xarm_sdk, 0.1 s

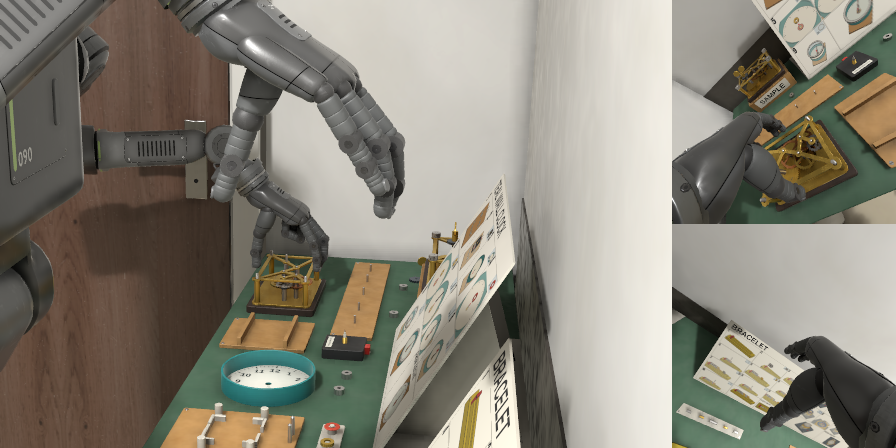R 428 -371 434, 0 0 -100, 100 0 0, 96, tips 15 -12 123, 21 106 124, 4 106 125, -13 107 122, -28 104 102. L 256 543 67, 2 1 -100, -100 -1 -2, 89, tips 15 5 124, 24 -99 125, 6 -99 125, -10 -42 58, -22 -41 53. Base. Camera 540 -1077 621, -12 95 -28, 99 13 2
right.set_servo_cartesian([428.0, -370.8, 434.4, -179.9, -0.1, 89.9])
right.set_gripper_position(850)
right.move_thumb(14.9, -12.1, 123.1)
right.move_index(21.1, 105.6, 124.2)
right.move_middle(3.9, 106.3, 125.3)
right.move_ring(-12.5, 106.7, 121.6)
right.move_little(-28.1, 104.4, 102.2)
left.set_servo_cartesian([256.1, 542.7, 67.0, -178.6, 0.8, -89.3])
left.set_gripper_position(786)
left.move_thumb(14.6, 4.8, 123.8)
left.move_index(23.8, -98.6, 124.6)
left.move_middle(6.5, -99.3, 125.0)
left.move_ring(-9.7, -42.2, 57.9)
left.move_little(-21.7, -41.3, 52.8)
base.move(0.0, 0.0, 0.0)

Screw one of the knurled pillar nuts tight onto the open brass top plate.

right.set_servo_cartesian([428.1, -370.7, 434.4, -179.9, -0.2, 89.9])
right.move_thumb(14.9, -12.0, 123.1)
left.set_servo_cartesian([256.3, 543.0, 83.5, -178.7, 0.8, -89.3])
left.set_gripper_position(850)
left.move_thumb(14.6, 11.8, 122.8)
left.move_index(23.7, -103.6, 124.6)
left.move_middle(6.5, -106.1, 125.2)
left.move_ring(-9.7, -41.2, 62.9)
left.move_little(-21.7, -39.3, 55.8)
base.move(-0.2, 0.0, 0.0)
